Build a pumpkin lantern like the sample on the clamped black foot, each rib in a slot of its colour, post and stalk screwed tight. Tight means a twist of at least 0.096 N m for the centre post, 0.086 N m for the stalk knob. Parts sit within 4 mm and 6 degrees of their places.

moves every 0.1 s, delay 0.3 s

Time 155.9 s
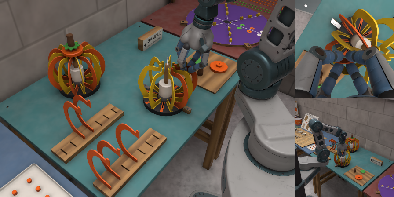C543 R535646448483599499429488570015t500483657i516500657m500517657r483500657e587549399

R499485499
R496475495500502497500
R491468489500504495500
R481470476500507493500
R473477465499510492500
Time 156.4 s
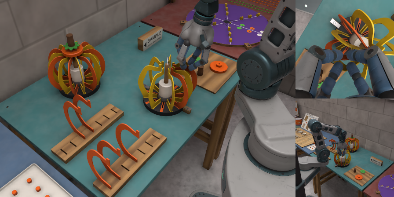C543 R535639447484599500430489570018t500481657i519500657m500519657r481500657e589550396

R468485458499511492500e490502500
R467491456499512494500
R467496456499513495500
R466498456499513496500
R466500456498512496500
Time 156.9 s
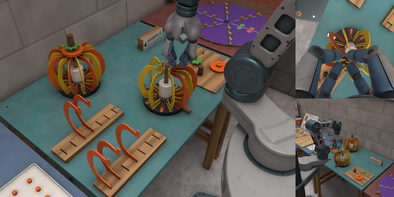C543 R520628427497600501445498583019t500481658i519500657m500519657r481500658e586551393

R467500456498512496500
R467501456498513496500
R467502456498513497500
R467504456497513497500
R468507457496512496500
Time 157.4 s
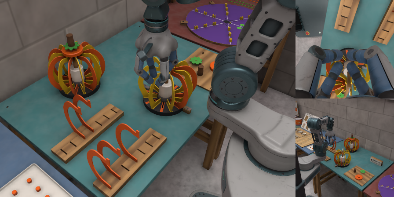C543 R504628406505600499464503593019t500481658i519500657m500519657r481500658e570550392

R469514460495511494500
R473521466495510493500
R482528478495507495500
R492530490496504497500
R498525498
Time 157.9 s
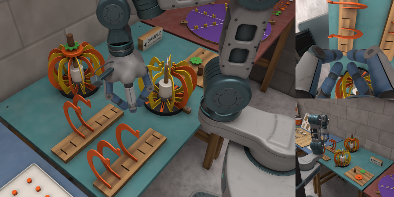C543 R487635382515598490487512598019t500481658i519500657m500519657r481500658e547548386

R500519501
R500510501
hold
R500500500
hold
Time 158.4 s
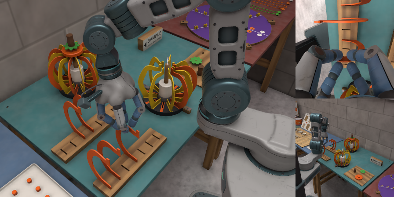C543 R485645381517598487489515598019t500481658i519500657m500519657r481500658e538549386

Rt500505500i495500500m500496500r505500500
hold
Rt500505500i495500500m500496500r505500500
Rt500505500i495500500m500496500r505500500
Rt500501500i495500500m500496500r501500500
Rt500503499i497500499m500497499r504500498
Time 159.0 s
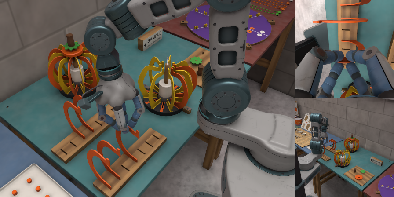C543 R485645381516598487489515598011t500486658i514500658m500516657r485500658e538549386

Rt500507496i491500494m500491495r511500494
Rt500511493i484500490m500485491r518500490
R500499500t500512493i482500489m500483490r519500489e501500504
R500493500i483500490
R501484501501500501500m500485491
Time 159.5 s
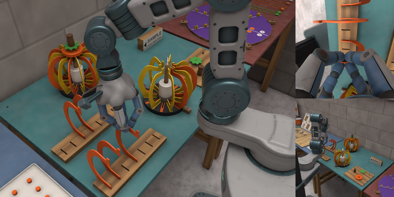C543 R485645381516598487489515598006t500488657i512500657m500513657r487500657e538549386

R502470503503501504500
R503459507506502508500
R507455517509503510500
R510457526509505510500
R512462535506508506500
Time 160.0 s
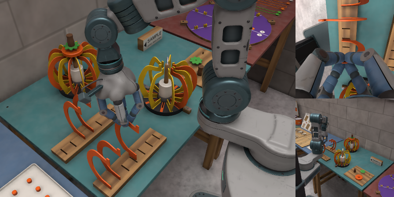C543 R486636382512599490489511599005t500489657i511500657m500512656r488500657e548548385

R513468541502509502500
R513474546501510500500
R514478548500510499500
R514480549500511499500
R514482551500511499500
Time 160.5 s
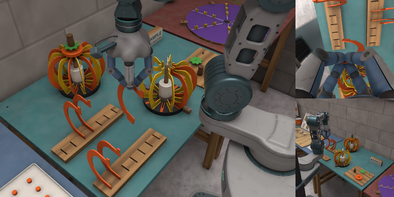C543 R491616399499600500501500600005t500489657i511500657m500512656r488500657e563549387

R515483550500511500500e498498515
R515483550501511500500e498499517
R516482550500511500500e495499518
R514482549500510500500
R514483549500510500500
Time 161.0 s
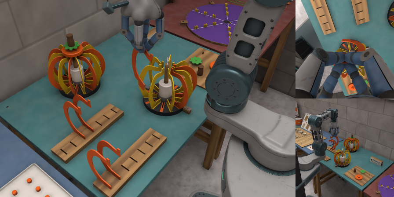C543 R499606425499600500521500598005t500489657i511500657m500512656r488500657e563548394

R516489552500511500500
R516498552501512500500
R514509549501511500500
R512524542501509500500
R510537534500507500500e502502520
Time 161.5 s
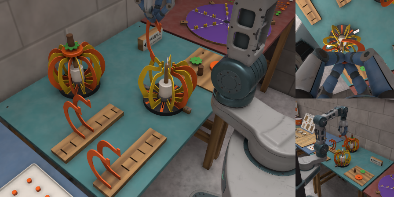C543 R508598455499600500542501591005t500489657i511500657m500512656r488500657e558548405

R506547521500504500500e504502515
R504550512499503500500
R500544504495501499500
R499535500491500498500
R500527497491500498500
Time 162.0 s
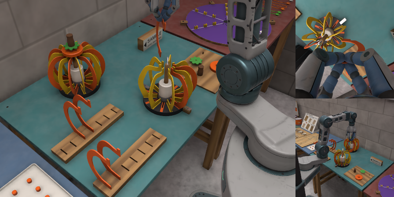C543 R512615470500600499552501586005t500489657i511500657m500512656r488500657e557550415

R501522493492500499500
R502523488493500499500
R503525488494500499500
R502523491496500499500
R501517496
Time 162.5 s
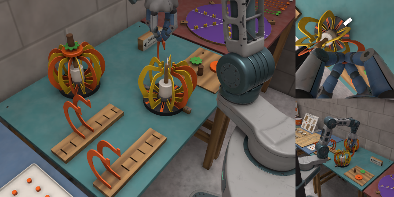C543 R513633468504599484553512584005t500489657i511500657m500512656r488500657e553553423

R501510499
hold
hold
hold
R499501499500499500500
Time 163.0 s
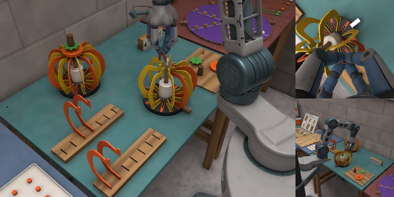C543 R514641465505598480553514584005t500489657i511500657m500512656r488500657e552553424

R499503498
R499506499
R500508500
R500506500t500510495i483499490r518499490
Ri483499490r518499490
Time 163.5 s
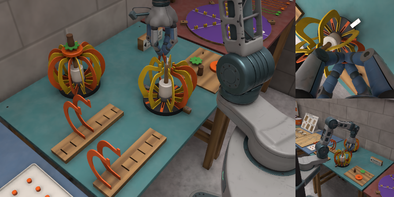C543 R513642465505598480552515584005t500489657i511500657m500512656r488500657e551553425

Ri483499490r518499490
Ri483499490r517499490
R500501500t500508496i487499493m500489494r513499493
R500504500t500503499i496500498m500496498r505500498
R500507500t500499500i501500500m500501500r499500500
R500506500t500497500i503500500m500503500r497500500
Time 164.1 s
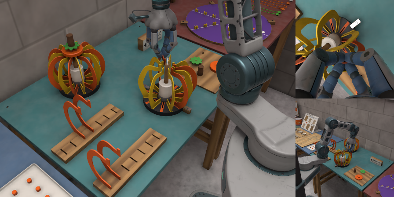C543 R513644465505598480552514584005t500488657i511500657m500512656r488500657e551554425

Rt500495500i505500500m500505500r495500500
hold
Rt500498500m500502500
Rt500498500i502500500
R500498500r499500500
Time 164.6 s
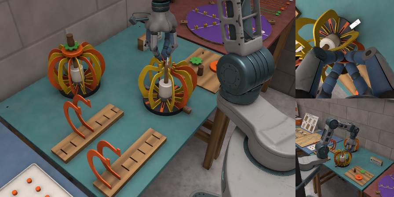C543 R513646465505598480552515584015t500483657i516500657m500517657r483500658e550554426

R500492500m500501501
R499484499i501500500
R496475495503498501500
R489468490507496502500
R477470479508493503500
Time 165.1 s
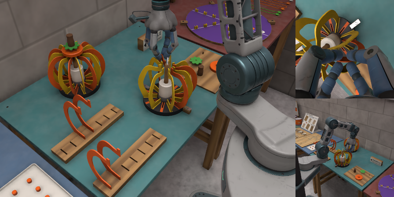C543 R513642465505598480552514584018t500481657i518500657m500519657r482500658e551553424

R466477470508490503500
R460485465506488502500e493496478
R458491464504488501500e488499485
R458496465502488500500
R457499464501487500500
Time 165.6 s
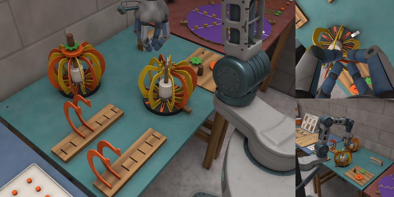C543 R497629451502600494537505593019t500481657i519500657m500519658r481500658e551550411

R457500463500487500500
R458500464500488501500
R458500464500488501500
R457501464499487500500
R457504464499487499500
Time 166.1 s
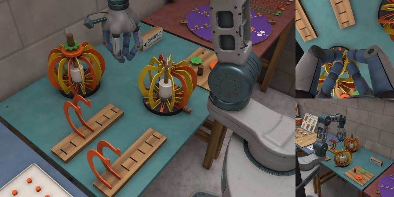C543 R477628434503600496517503598019t500481657i519500657m500519658r481500658e539551405

R458508465498488499500
R461514467497489498500
R466521472496490497500
R477527481497493497500
R489530491498497498500
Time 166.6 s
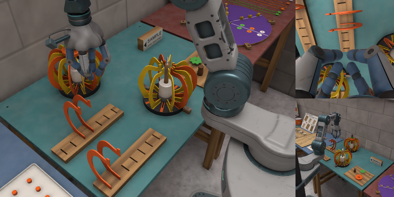C543 R455631415507600494494506600019t500481657i519500657m500519658r481500658e519557400

R497526498
R499519500
R500510500
hold
hold
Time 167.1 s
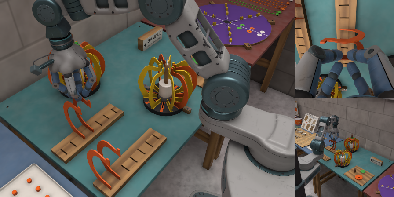C543 R448645409511599492488510599019t500481657i519500657m500519658r481500658e509564400

hold
Rt500505500i495500500m500495500r505500500
hold
Rt500505500i495500500m500494500r506500500
Rt500505500i495500500m500494500r506500500
Rt500500499i497500500m500499500r501500500
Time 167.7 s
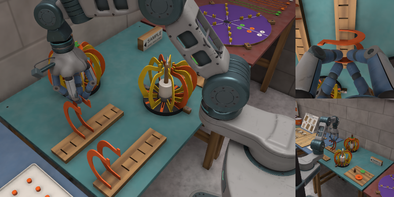C543 R448645409511599492488509599014t500484657i517500657m500517658r484500658e510564400

Rt500504498i493500497m500493496r507500496
Rt500509495i487500492m500486491r514500491
Rt500512494i482500489m500482489r519500489
R500498500t500511494i484500490r517500490
R500492500
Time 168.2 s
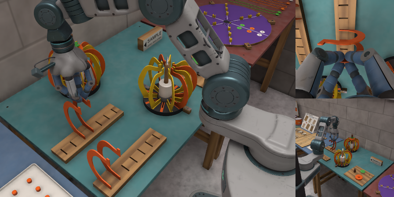C543 R448645409511599492488509599007t500487657i513500658m500513658r487500658e510564400

R500484501
R503470502502499503500
R507459505504499506500e525484497
R516454512505498507500e534481499
R522456520505497507500e537482501
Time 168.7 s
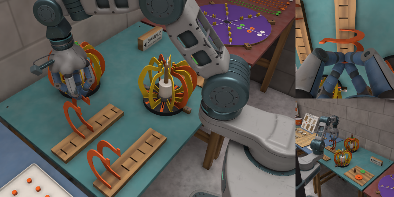C543 R448638410509599493488508599004t500488657i512500657m500512657r488500657e512562399

R527461526504496504500e534485504
R532466530502496501500
R534472534500496499500
R535477536500496499500
R536480536500495499500
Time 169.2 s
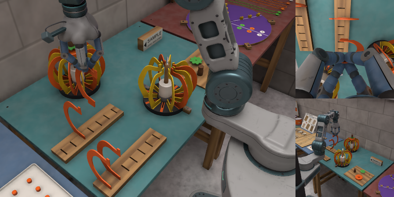C543 R459618419499600500483500598004t500488657i512500657m500512657r488500657e530553401

R538482536500495499500e526498517
R538486537500495500500e526499518
R539491539500495500500e524498515
R537503537500495499500e522497511
R534516533499496499500e519498509
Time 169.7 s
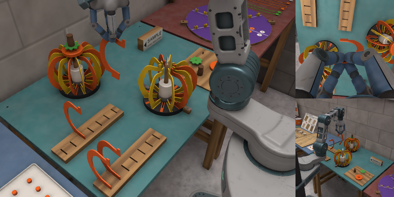C543 R480606441499600500473500596004t500488657i512500657m500512657r488500657e544551408

R526532526500497500500
R518542518500498499500
R510542510499498496500
R504536504497499494500
R503527500497500494500
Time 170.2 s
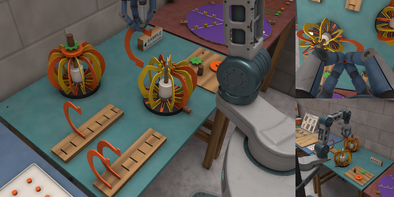C543 R496617456500600500467501594004t500488657i512500657m500512657r488500657e553550413

R506521497498500495500
R510522494499500496500
R512525494499500496500
R508523496499500497500
R503518498
